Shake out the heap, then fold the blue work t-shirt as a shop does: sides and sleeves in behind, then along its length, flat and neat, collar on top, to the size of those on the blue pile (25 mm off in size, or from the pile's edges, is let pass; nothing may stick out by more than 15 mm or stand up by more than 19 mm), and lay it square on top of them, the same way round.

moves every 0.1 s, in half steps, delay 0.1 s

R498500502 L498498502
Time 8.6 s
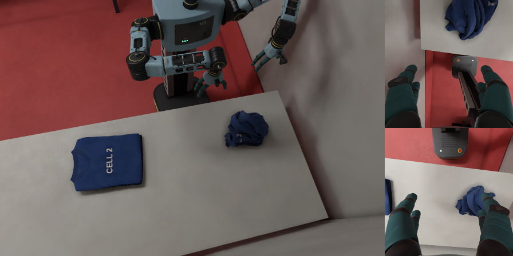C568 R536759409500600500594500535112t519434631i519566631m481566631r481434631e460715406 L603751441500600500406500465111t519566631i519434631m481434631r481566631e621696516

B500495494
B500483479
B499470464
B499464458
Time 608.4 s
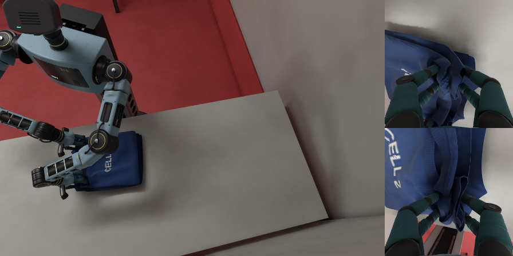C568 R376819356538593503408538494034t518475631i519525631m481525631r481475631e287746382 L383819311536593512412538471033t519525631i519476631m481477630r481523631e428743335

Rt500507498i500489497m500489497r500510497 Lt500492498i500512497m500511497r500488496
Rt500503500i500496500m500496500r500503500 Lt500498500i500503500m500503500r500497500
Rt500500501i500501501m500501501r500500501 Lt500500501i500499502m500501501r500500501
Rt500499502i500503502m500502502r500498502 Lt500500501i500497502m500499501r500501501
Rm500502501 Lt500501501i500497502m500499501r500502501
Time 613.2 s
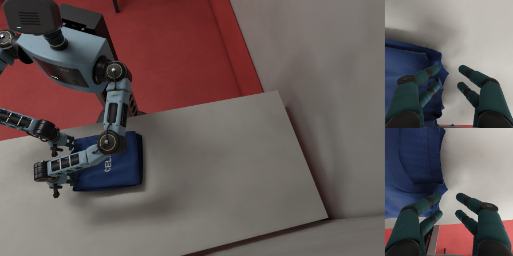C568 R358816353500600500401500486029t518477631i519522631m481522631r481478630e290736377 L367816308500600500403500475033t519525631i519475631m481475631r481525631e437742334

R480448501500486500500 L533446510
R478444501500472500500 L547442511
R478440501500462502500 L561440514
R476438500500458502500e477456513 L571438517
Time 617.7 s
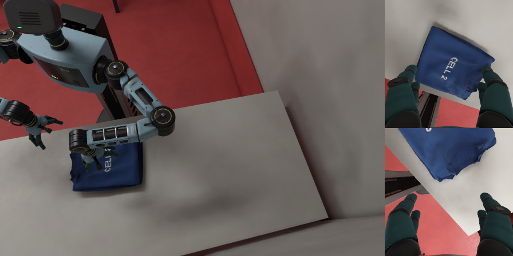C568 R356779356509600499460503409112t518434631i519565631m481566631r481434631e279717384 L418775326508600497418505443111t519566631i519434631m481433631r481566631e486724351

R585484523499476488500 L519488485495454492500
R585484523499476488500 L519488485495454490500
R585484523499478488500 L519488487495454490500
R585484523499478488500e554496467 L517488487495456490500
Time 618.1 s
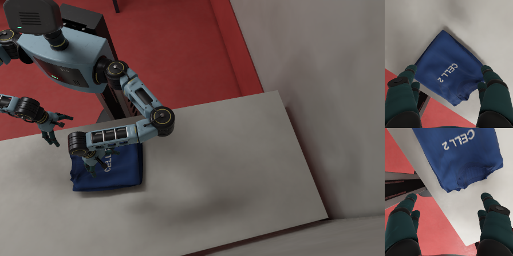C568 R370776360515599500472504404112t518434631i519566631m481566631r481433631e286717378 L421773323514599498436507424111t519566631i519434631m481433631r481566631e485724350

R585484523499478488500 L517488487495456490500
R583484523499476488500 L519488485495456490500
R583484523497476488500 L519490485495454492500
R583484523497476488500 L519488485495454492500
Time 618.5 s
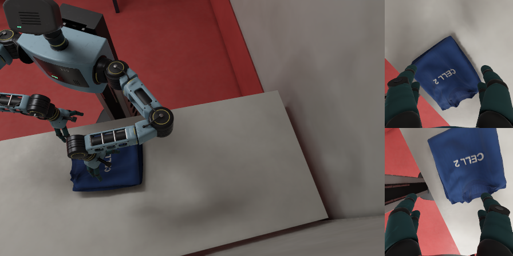C568 R383774363520598502485505401112t518434631i519566631m481566631r481433631e295717373 L424772320520598499456508410111t519566631i519434631m481433631r481566631e484723350

R585484523497476488500 L517488485495454490500
R583484523499476488500 L517488485495454490500
R583484523499476488500 L517488485495456490500
R583484523499476488500 L519488487493456490500
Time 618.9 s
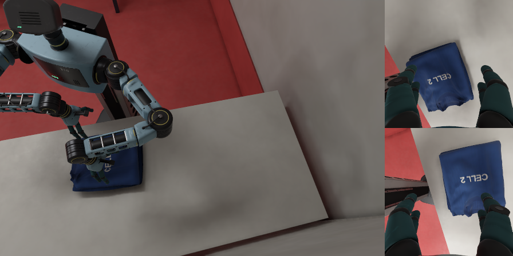C568 R397771366525597504498505400112t518434631i519566631m481566631r481433631e305718369 L427770318524597503481507402111t519566631i519434631m481433631r481566631e483723349

R585484523499478488500 L519488487493456490500e494492496
R585484523499478488500 L519488487495454490500e492480495
R581484523497478488500 L517488487495456492500e492480495
R557488518 L513492491496468494500e494480498
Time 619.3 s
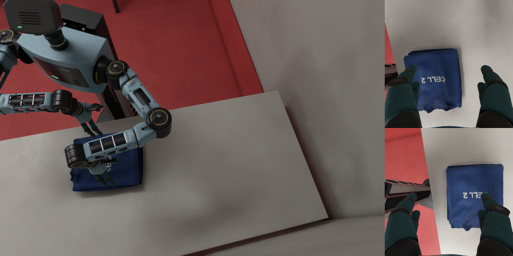C568 R411769369530595508511504401112t518434631i519566631m481566631r481433631e316719367 L431768315529596506506505400111t519566631i519434631m481433631r481566631e482721348

R531492510498490494500 Le496492498
hold
R502498504
L498498502
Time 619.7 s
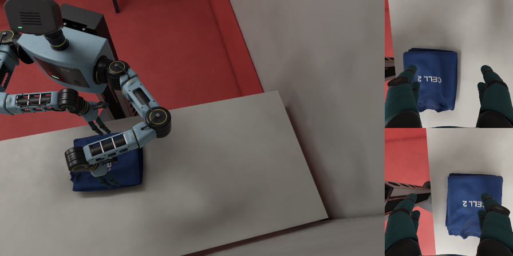C568 R416768371532594509517503401112t518434631i519566631m481566631r481433631e322719366 L432768314530595508517503401111t519566631i519434631m481433631r481566631e482719348

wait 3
L498498504
R496498504 L496498504
hold
hold
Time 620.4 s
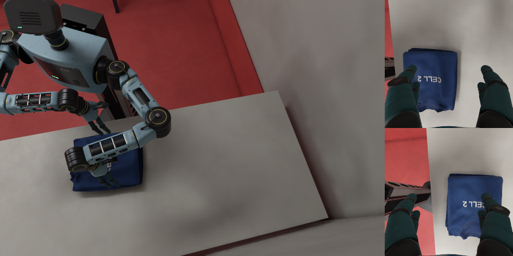C568 R416768371533594509517503401112t518434631i519566631m481566631r481433631e322719366 L432768314530595508517503401111t519566631i519434631m481433631r481566631e482719348

hold
hold
R490508497498500502500t500512500i500488500m500488500r500512500 L484506503500500502500t500488500i500512500m500512500r500488500
R480516493496500506500r500513500 L468514504500500504500
R473522488495502508500t500511500i500489500m500489500r500512500 L454520503500500506500t500489499i500511499m500510499r500489499
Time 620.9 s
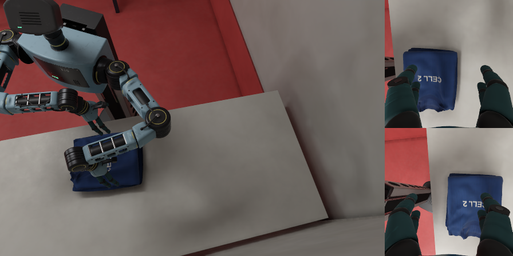C568 R416768371533594508517503401111t518437631i519564631m481564631r481436631e321719366 L431768314530595508517503401111t519563632i519436631m481436632r481564631e481719348

R469524486494502508500t500511500i500489500m500489500r500511500 L450524503499500508500t500490499i500511499m500509499r500490499
R469524486494502508500t500512500i500489500m500489500r500511500 L448524503499500508500t500488500i500512500m500510500r500489500
R471524486494500508500t500511500i500489500m500489500r500511500 L448524503499498510500t500487500i500513500m500511500r500488500
R471526488494500508500t500511500i500489500m500489500r500511500e486496501 L448524505499500510500t500487500i500513500m500511500r500488500
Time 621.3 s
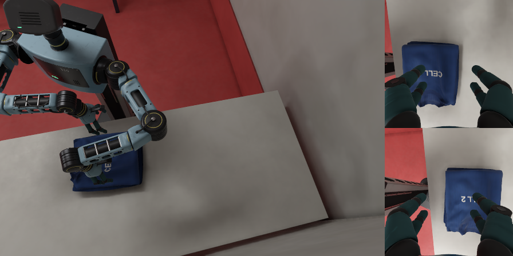C568 R412772368529596505516501401080t518453631i519549632m481549632r481451631e319720366 L424772314526596508516504401079t519547631i519451631m481450631r481549631e477720345

R471526488494500508500t500511500i500489500m500489500r500511500e488496501 L448526505499500510500t500488500i500512500m500511500r500488500
R469526486494500508500t500511500i500489500m500489500r500511500e484494503 L448526505499500508500t500488500i500512500m500511500r500488500
R469526486494500508500t500512500i500489500m500488500r500512500 L448524503499500508500t500488500i500512500m500511500r500488500e473506484
R469524486495500508500t500512500i500488500m500488500r500512500 L448524503499498508500t500488500i500512500m500512500r500488500e473510484
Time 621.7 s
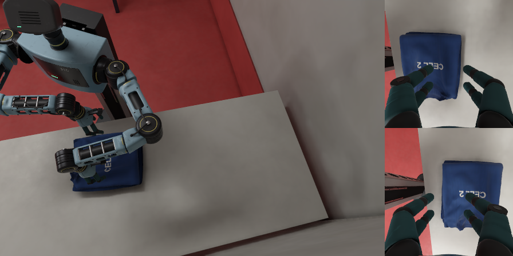C568 R407776366525597502516498401053t518467631i519536632m481536632r481464631e317719367 L416776314522597508516505401049t519532631i519466631m481462631r481535631e473722342

R469524486495500508500t500512500i500488500m500488500r500512500 L448524503497500510500t500489500i500512500m500512500r500488500e469504484
R469524486494502508500t500506500i500487500m500488500r500512500 L448526505499500510500t500495500i500510500m500513500r500489500e469510484
R469526486494502508500t500505499i500494499m500494499r500506499 L450526503499500510500t500497500i500505500m500506500r500495500
R471524486494502508500t500502499i500497499 L450524503499500508500i500503500m500506500r500495500
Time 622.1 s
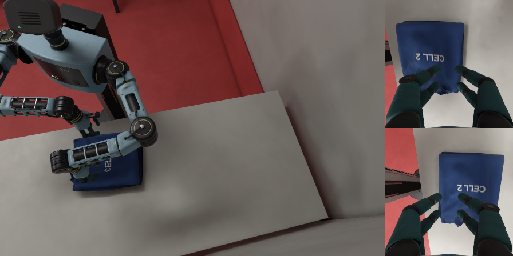C568 R402780363521598500516496401026t518481631i519523632m481522632r481478632e315718367 L408780314517598508517505402023t519519631i519479631m481476632r481522631e469723339

R471524486493500510500t500506499i500494498m500494498r500506498 L448524503499500508500t500497499i500504499m500505498r500496499
R469524486493500510500t500499500i500499500m500499500r500501500 L448524503497500508500t500493498i500510497m500511497r500490497
R469524486494500508500t500504499i500492498m500492498r500508498 L448524505499500510500t500500501i500501500m500502500r500499500
R469524486494500508500t500498501i500500501m500500501r500500501 L448526505499498510500t500502501i500498501
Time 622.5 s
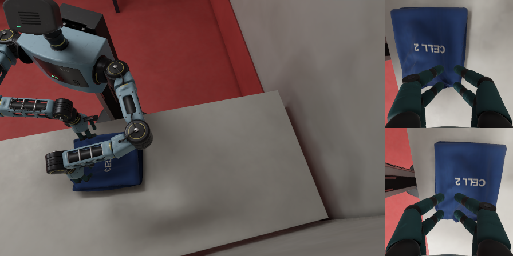C568 R398784360517599496516493401016t518485631i519517630m481517630r481483630e313718367 L400784314513599508516506402014t519515630i519485630m481484630r481515630e463725337

R471526486494500508500 L448524503499500510500
R471526486494500508500 L448524503499500508500
R469526486494502508500t500499500 L450524503497500508500
R471526488494502508500 L452526503497500508500r500501500
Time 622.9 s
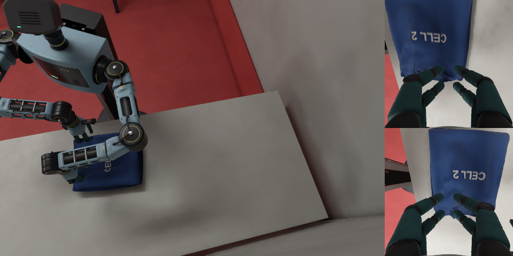C568 R393788357513599493516491402017t518483631i519516631m481516631r481484631e311719368 L391788314509599508516507402017t519517631i519484631m481484631r481516631e458727335

R473526488495502508500 L454526503499498510500
R477528490495500508500 L460528505
R481528491 L468528504500500506500
R484530493498500504500 L476530504500500506500
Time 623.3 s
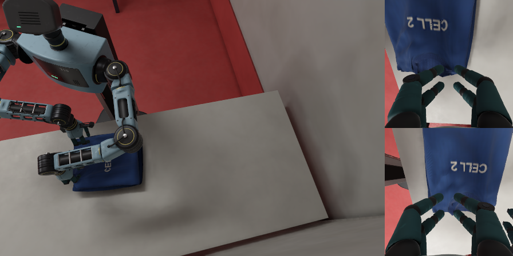C568 R389793355509599490516489402018t518483631i519517631m481517631r481483631e310720368 L384793314504600508517507402017t519517631i519483631m481483631r481517631e454730334

R488532493498500504500 L480532505
R490532495 L482534505
R490534495498500502500 L484534505500500504500
R490532495496500502500 L484534505
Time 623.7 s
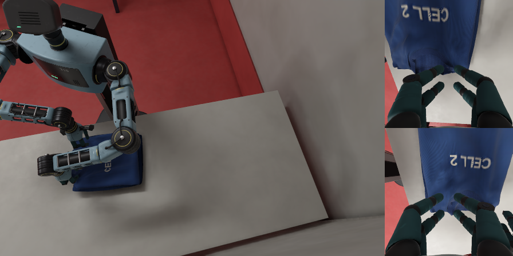C568 R386798353506599489516488402018t518483631i519517631m481517631r481483631e310722368 L380798315502600508516508402017t519517631i519483631m481483631r481517631e451732334

R490534495 L484532505498500504500
R490532495498500504500 L482532503498500504500
R490532495 L484532505500500504500
R490534495498502504500 L484532505500500504500
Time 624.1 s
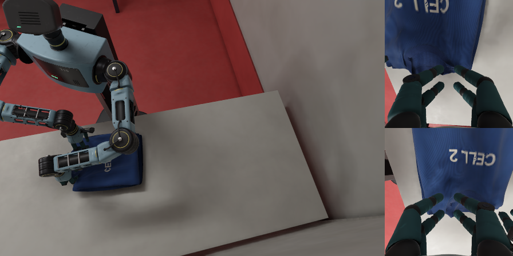C568 R385803352505599488516487402018t518483631i519517631m481517631r481483631e310724367 L378803315500600508516508402017t519517631i519483631m481483631r481517631e449735334

R492532495 L484530503
R494522498 L488522503
hold
hold
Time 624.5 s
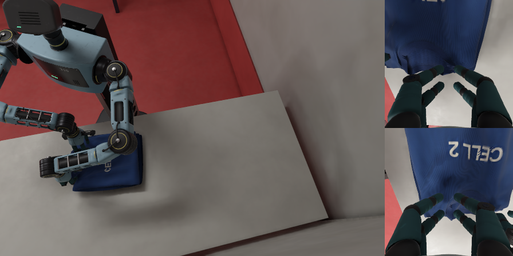C568 R384808351503599487516487402018t518483631i519517631m481517631r481483631e311727367 L375808315499600508516508402017t519517631i519483631m481483631r481517631e447737334

R498502502
L500500504
hold
hold
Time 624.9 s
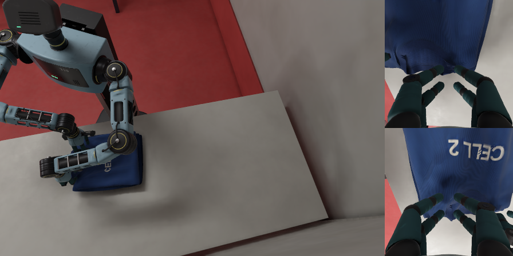C568 R384809351503599487515486402018t518483631i519517631m481517631r481483631e311727367 L375809315499600508516508402017t519517631i519483631m481483631r481517631e447738334

hold
L502500502
R500502502 L506502502500500502500
R500504502 L510504503
R500506502 L512506505
R498506502 L514506505
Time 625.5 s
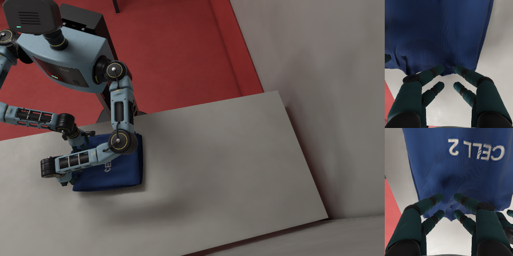C568 R384809351503599487515486402018t518483631i519517631m481517631r481483631e311727367 L376809315498600508516508402017t519517631i519483631m481483631r481517631e448738334

R498506502 L512506505
R498506504498498500500 L512506505
R498508504 L514508505
R498508504 L514508505
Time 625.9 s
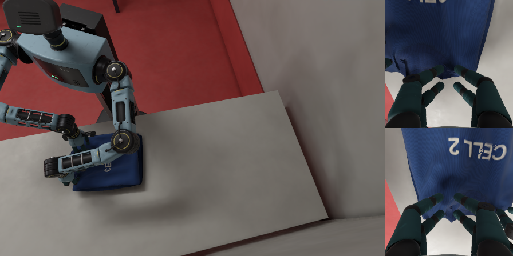C568 R384811351503599487516486402018t518483631i519517631m481517631r481483631e311728367 L378810316498600508516508402017t519517631i519483631m481483631r481517631e450738335

R498508502 L514508505
R498506502 L512508505
R498508502 L512508505
R500508502 L512508505500498500500
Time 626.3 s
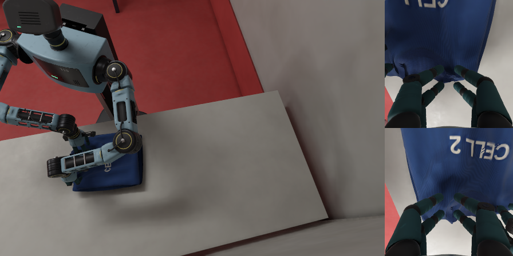C568 R383812351503599486516486402018t518483631i519517631m481517631r481483631e311729367 L380812316498600508516508402017t519517631i519483631m481483631r481517631e452739335

R500508502 L512508505
R500510502 L510510505
R498512502 L508510503
R498512502 L504512502
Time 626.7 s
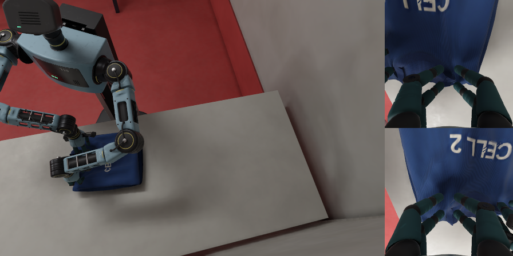C568 R383813351503599486516486402018t518483631i519517631m481517631r481483631e311729367 L382814316497600508517508402017t519517631i519483631m481483631r481517631e454739336

R498514502 L502514502
R498514502 L500514502
R498514502 L500516502
R500514504 L500514502
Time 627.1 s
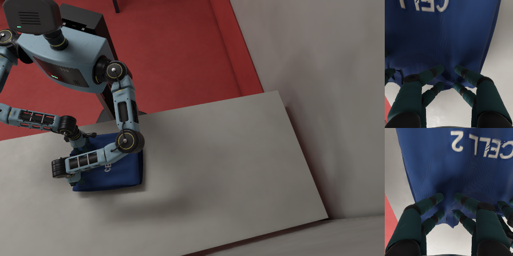C568 R383816351503599486516486402018t518483631i519517631m481517631r481483631e312731367 L383816316497600508517509402017t519517631i519483631m481483631r481517631e454740336

R500514504e508504499 L500514504
R500516504 L498514504
R500516502 L498516504
R498516502 L498516502
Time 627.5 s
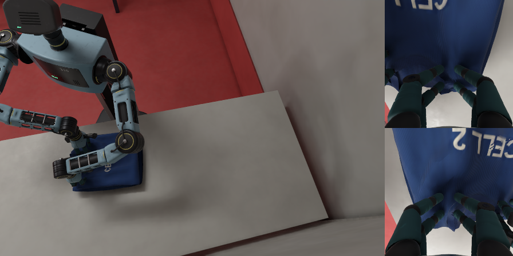C568 R383818351503599486516486402018t518483631i519517631m481517631r481483631e313732367 L383818316498600508517508402017t519517631i519483631m481483631r481517631e453742336

R498514502 L500514502
R498510502 L500510502
hold
Rr500499500
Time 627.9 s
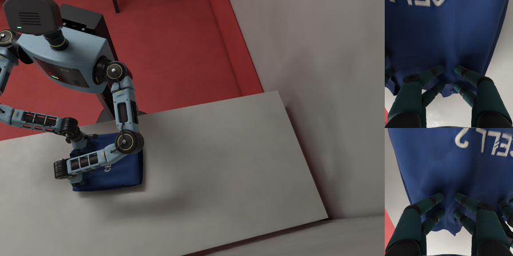C568 R383820351503599486516486402018t518483631i519517631m481517631r481484631e313733367 L382821316497600508517508402017t519517631i519483631m481483631r481517631e453743336

hold
hold
hold
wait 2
R500492502 L500492502e500490498
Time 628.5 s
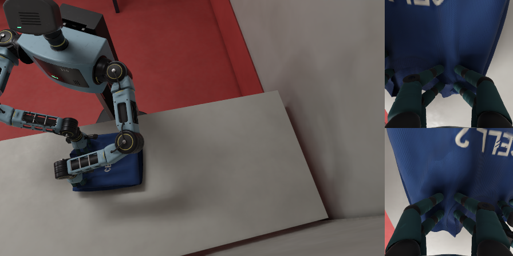C568 R383821351503599486516486402018t518483631i519517631m481517631r481483631e313733367 L383821316497600508517508402017t519517631i519483631m481483631r481517631e453743336

R500486502 L500486502
R500480502 L500480502
R500480504 L498478504502502500500
R500478504 L498476504
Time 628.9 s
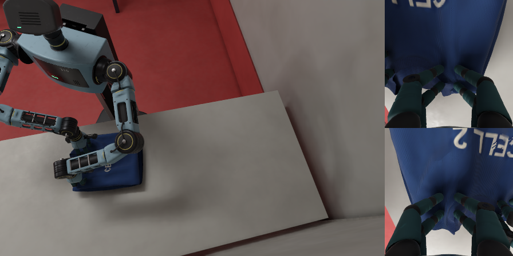C568 R383819351504599486516486402018t518483631i519517631m481517631r481483631e313732367 L383819316497600508517508402017t519517631i519483631m481483631r481517631e453741336

R500478504 L498476504
R498476502 L498474502
R496474502 L498472502
R494470502 L498468500
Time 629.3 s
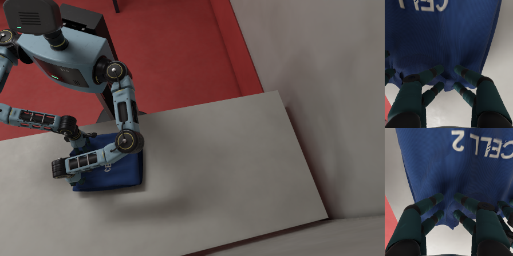C568 R383815351504599486516486402018t518483631i519517631m481517631r481483631e312730367 L382815317497600509516509402017t519517631i519483631m481483631r481517631e453740336

R490466503 L500466498
R488462503 L498462498
R486460503 L498460498
R486458503502500500500 L496458498
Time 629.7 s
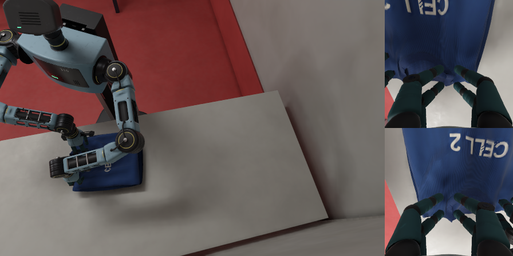C568 R382810351504599486516486402018t518483631i519517631m481517631r481483631e310728368 L382810316497600509516509402017t519517631i519483631m481483631r481517631e454738335

R484458503e482472505 L496456498e498492498
R484458503 L496456498e496480496
R484458503 L498456498e496480496
R484458503 L498456498
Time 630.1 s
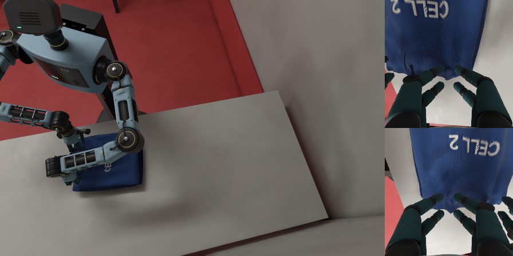C568 R379804351504599487516486402018t518483631i519517631m481517631r481483631e307724368 L382804315497600509516509402017t519517631i519483631m481483631r481517631e455736335

R484456505 L498458498
R484456503 L498456498
R484460503 L496460498
R488470503 L498470498
